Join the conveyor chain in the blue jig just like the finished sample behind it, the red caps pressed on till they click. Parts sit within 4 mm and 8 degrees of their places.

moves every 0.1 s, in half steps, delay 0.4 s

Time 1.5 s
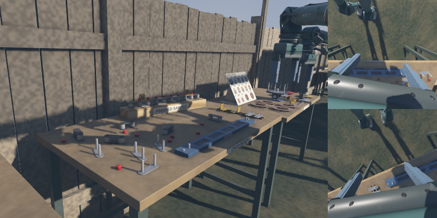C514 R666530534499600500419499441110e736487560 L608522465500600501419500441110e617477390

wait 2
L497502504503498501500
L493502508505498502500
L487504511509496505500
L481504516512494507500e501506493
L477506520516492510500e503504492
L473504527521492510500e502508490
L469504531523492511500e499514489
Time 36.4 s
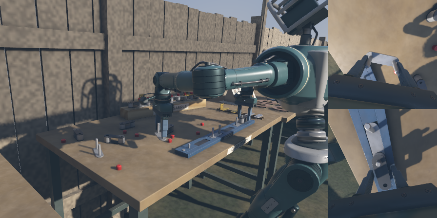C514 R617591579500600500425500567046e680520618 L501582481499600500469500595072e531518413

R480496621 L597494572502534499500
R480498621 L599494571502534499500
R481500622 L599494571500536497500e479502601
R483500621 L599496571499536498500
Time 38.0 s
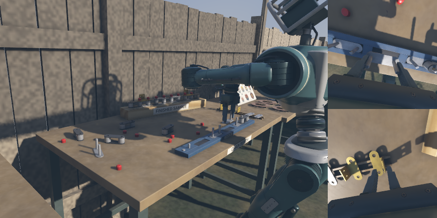C514 R604584660500600499426501567025e665517618 L583584543500600499565500576072e530526491

L499504498498500501500
L498510501
L498516501
L500518500
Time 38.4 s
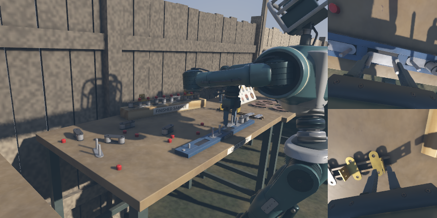C514 R604584659500600500425500566025e665517618 L585588543500600500566500575072e531528492

L500518500
L500514500
L500510500
L500508500
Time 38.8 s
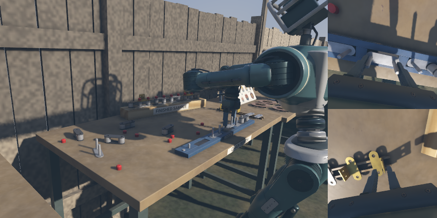C514 R604584659500600500425500566025e665517618 L584591544500600499566501575072e531529492

hold
L500502500
hold
hold
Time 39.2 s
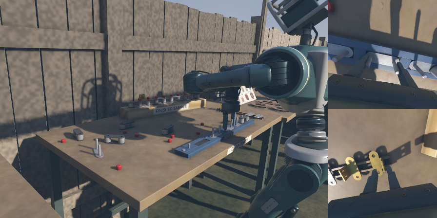C514 R604584659500600500425500566025e665517618 L584594544500600499566501575072e531531492

L500500500500500500500
hold
hold
hold
L500500500500500500520
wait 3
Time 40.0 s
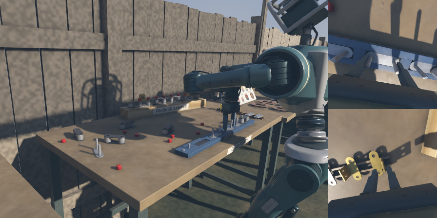C514 R604584659500600500425500566025e665517618 L584594544499600499566501575072e532531493

hold
hold
hold
hold
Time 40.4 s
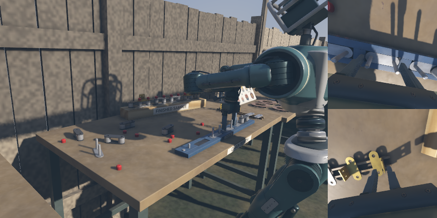C514 R604584659500600500425500566025e665517618 L584594544499600499566501575092e532531493

hold
L500498500
L500488500
L500466500
L492450499500504500500
L472448498500514500500
L445460495500528500460
R498500501 L411480490500544500460
L386496488500556500460
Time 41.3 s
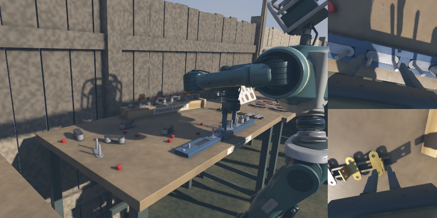C514 R604584659500600500425500566025e665517618 L585591544499600499566501575092e531529493

L378504487502560499468
L380506487502562499500
L380508487500564500500
L380510487501562502500
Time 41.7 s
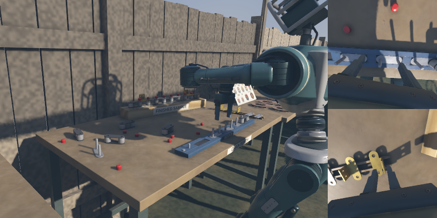C514 R604584660500600500425500566025e665517618 L573582542499600499580501560082e526523485

L378510487501562502500
L380512487498562501500
L385514489500562500500
L396516490501556502500
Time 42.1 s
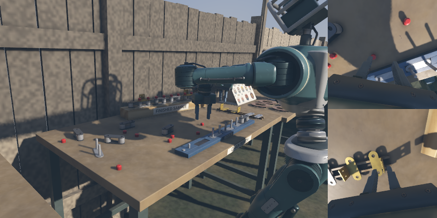C514 R603584659500600500425500566025e665517618 L546583539500600500598500518050e521522469

L417518490501544502500
L445516492500530500500
L475510498
hold
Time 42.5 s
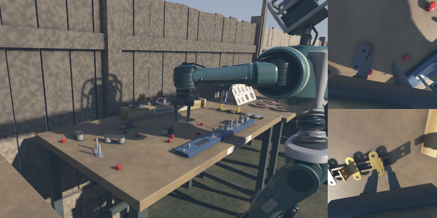C514 R603584660500600500425500566025e665517618 L517586536501600500594499467050e520522462

hold
hold
L497510500
L494524500501498502500
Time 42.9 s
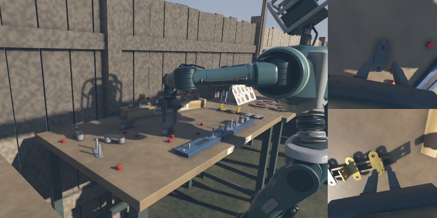C514 R603584660500600500425500566025e665517618 L506589534501600500587499451050e520523462

L496536501
L498538501
L500532500
L500520500
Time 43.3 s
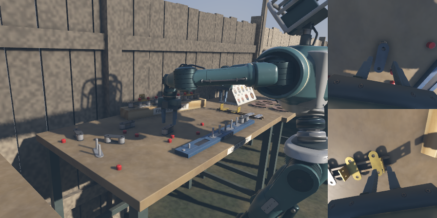C514 R603584660500600500425500566025e665517618 L506589534500600500587500451050e520523462

L500510500
L500504500
hold
L500500500500500500460
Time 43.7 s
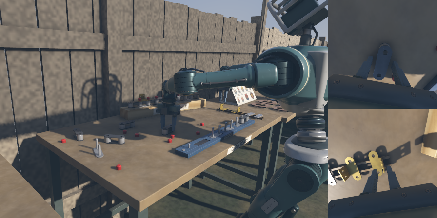C514 R603584660500600500425500566025e665517618 L506597534500600500587500451050e521527463

L500500500500500500460
L500500500500500500460
L500500500500500500461
hold
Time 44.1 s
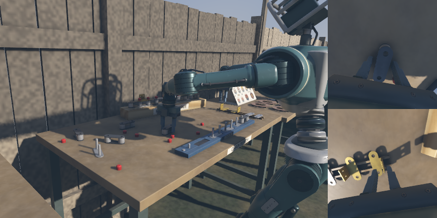C514 R603584660500600500425500566025e665517618 L506598534500600500587500451050e521527463

hold
hold
hold
L507472502
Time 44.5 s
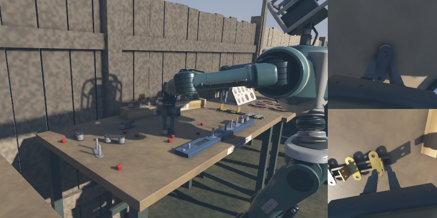C514 R603584660500600500425500566025e665517618 L506599534500600500587500451030e521527463

L518446506500502500500
L548434516500504500500
L583438526500506500500e499470517
L604452531500508500500e501474526
L611470533500508500500e504484539
L615486535499508498500
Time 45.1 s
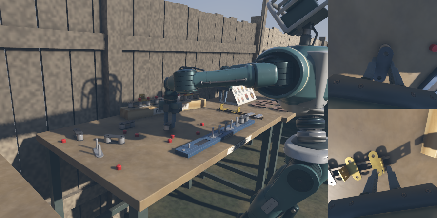C514 R603584659500600500425500566025e665517618 L509591535500600500587500451030e521525462

L618488535500508500500
L618490535500510500500
L618492535502510499500
L618494535500508497500
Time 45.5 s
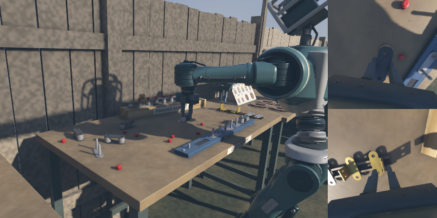C514 R603584659500600500425500566025e665517618 L532583542499600500584500446029e521520468

L618492535500508500500
L618492535500508500500
L611492533502508499500
L589494526502508499500
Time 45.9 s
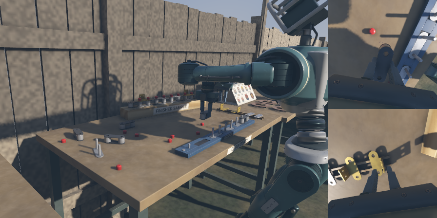C514 R603584660500600500425500566025e665517618 L558581551500600500580500440029e525520482

L567494519500506500500
L536496511
hold
hold
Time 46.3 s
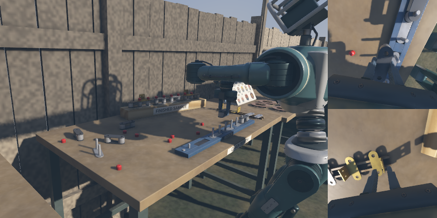C514 R603584660500600500425500566025e665517618 L583580558500600500576500435029e534521499

hold
hold
hold
R500512500 L511500491
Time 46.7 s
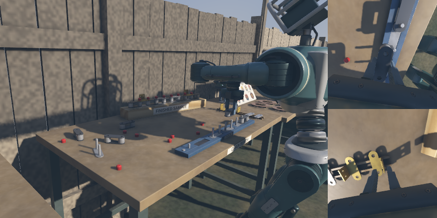C514 R603584660500600500425500566025e665517618 L589580560499600500575500434029e539521506

R498526501 L521500482
R498540501 L524502479500498500500
R498544501500498500500 L520506480
R500538500 L514508488
R500522500500500500475 L506510495
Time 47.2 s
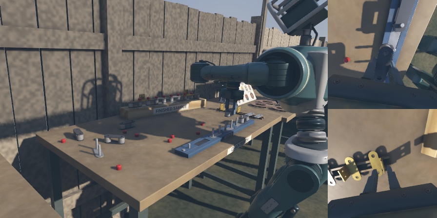C514 R603586660500600500425500566025e665519618 L591580559500600500575500434029e539521506

R500510500 L502512499
L500516500
L500524500
L500532500
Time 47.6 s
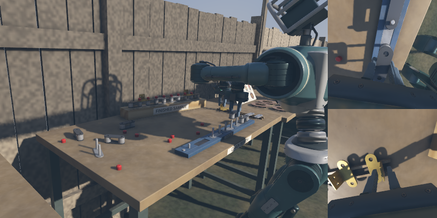C514 R603594660500600500424500566025e663522617 L594582556499600500576500435029e540522506

L500536500502500499500
R500500500 L500534500
L500526500
L500518500
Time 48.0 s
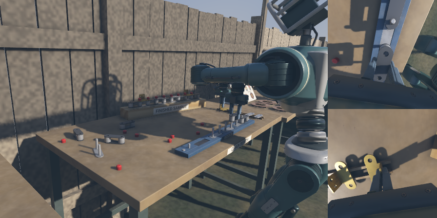C514 R603595660500600500425500566004e663523617 L594586556499600500576500435030e540524506

hold
L500500500
hold
hold
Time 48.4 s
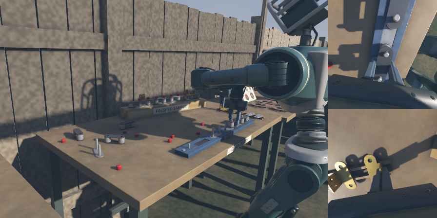C514 R603595660500600500425500566004e663523617 L594594556500600500576500435029e540529505

R500484500 L500502500500500500516
R500466500
R500450500
R500442500
R500446500 L500498500
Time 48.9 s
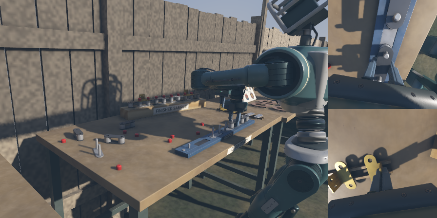C514 R603595660500600500425500566004e663523617 L594595556500600500576500435031e540529505

R500458500 L500492500
R500478500 L500468500
L500446500
L499438498
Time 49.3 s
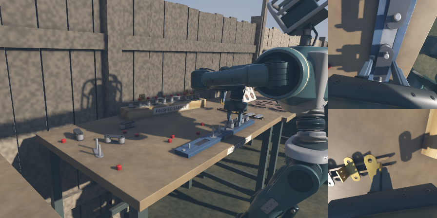C514 R603584660500600500425500566004e664518618 L594595556500600500576500435046e540529505

L499442498
L500464500
L500488500
hold
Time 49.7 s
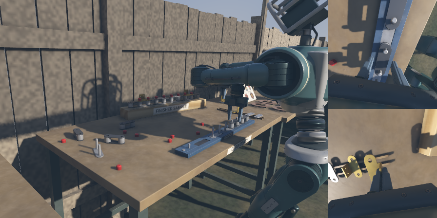C514 R603580660500600500425500566004e665516618 L594585556500600501576500435046e540524505

hold
B500501499
B499505497
B498511495
B497517492
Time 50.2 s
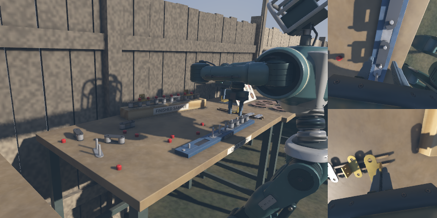C514 R603580660500600500425500566004e665516618 L594580556500600500576500435046e539521505

B496522489
B495526486
B495529484
B495532483
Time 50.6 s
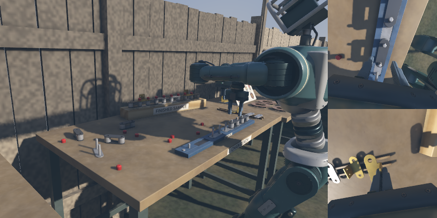C514 R603580658500600500425500567004e665516616 L594580554500600500575500434046e538521504

B495534482
B494535481
B494536481
B494535482
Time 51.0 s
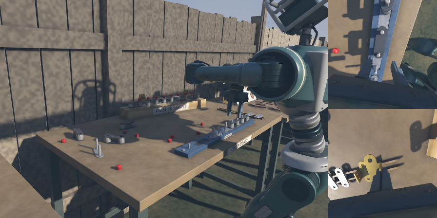C514 R605580649500600500428500570004e664516605 L590580546500600500572500431046e533521499

B494533483
B495530484
B496526485
R500500500 B496522488
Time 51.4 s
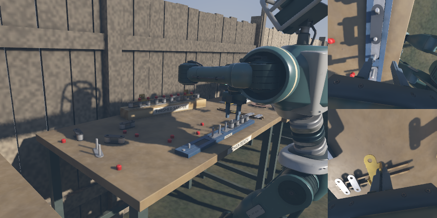C514 R605580636500600500433500574004e662516587 L584580534500600500568500426046e524521491

B497518490
B498513493
B499508496
hold
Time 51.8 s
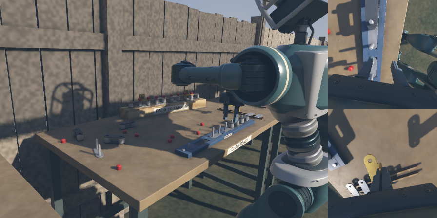C514 R606580628500600500436500577004e660516578 L580580527500600500564500423046e519521487

hold
hold
hold
hold
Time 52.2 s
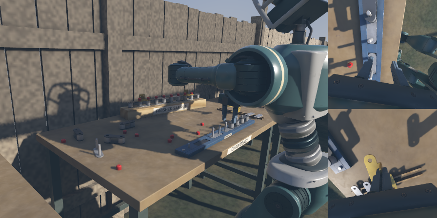C514 R605580624500600500438500578004e659516572 L578580524500600500563500422046e515521484

R495488478500498500500 L474492494500504500500
R490480451500496500500 L445486489500510500504
R486480422500492500500 L417490482500514500500
R481488400499490502500 L394498479500518500500
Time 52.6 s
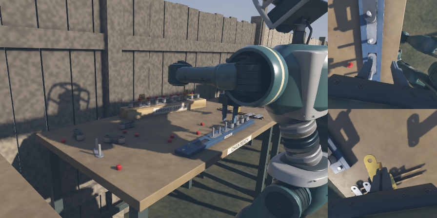C514 R605580625500600500437500578004e659516572 L578580524500600500563500422046e515521484

R476494389497488500500 L382504477500520500500
R476496386498488499500 L379506475500520500500
R476498386498488499500 L379508475500520503500
R480502391497490500500 L381510476500520503500
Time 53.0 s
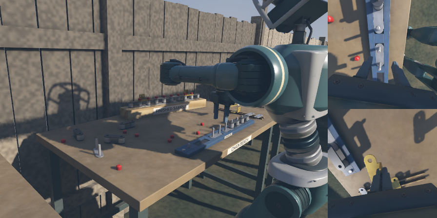C514 R603576612500600501434499575004e665514572 L565578521500600500557500417050e507520477

R483510412497492500500 L379510478499522502500
R488516439500494500500 L378510476500522500500
R492512468 L379508478500520500500
R498504490 L381508476499520502500
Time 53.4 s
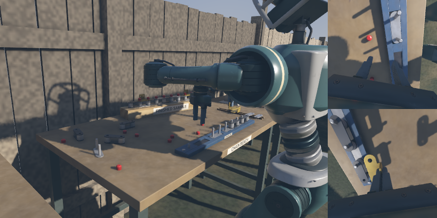C514 R598576584500600500427500568004e671514570 L535580514500600501541501409050e492519453

L381508476499522502500
L381510476500522500500
L379508478502520501500e495494468
Re500494500 L379508478500520503500
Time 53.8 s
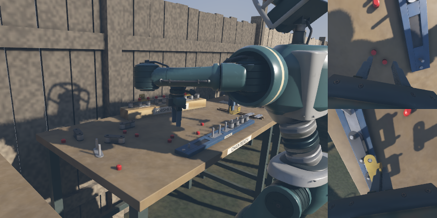C514 R596578576500600501425500566004e671515570 L511581510501600500529500404050e487520441

L379508478499522502500
L379512475500522500500
L384514476500520500500
L388514479500520503500
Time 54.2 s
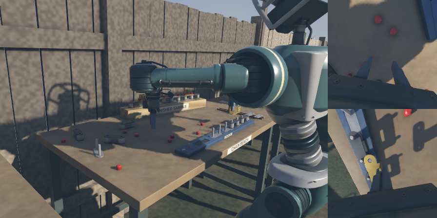C514 R596579576500600500425500566004e671515570 L484583504500600500513500401050e486519430

L410518484500516503500
L435518489500512500500
L467512496
L490504500
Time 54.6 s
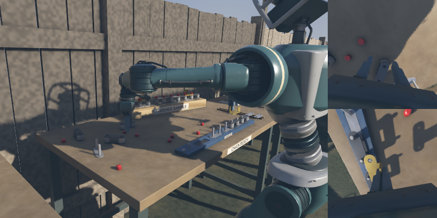C514 R596578576500600500425500566004e671514570 L458586498501600500498500400050e486520429

hold
hold
hold
R510500490 L500512500
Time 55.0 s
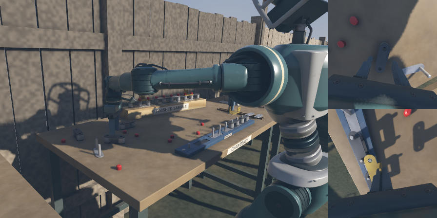C514 R596578576500600500425500566004e671514570 L446589496501600500490500400050e486522434

R522502479 L497524500
R526504477500498500500 L497534500500498500500
R522508482 L500538500
R514510488 L500534500
R505512497 L500522500502500501460
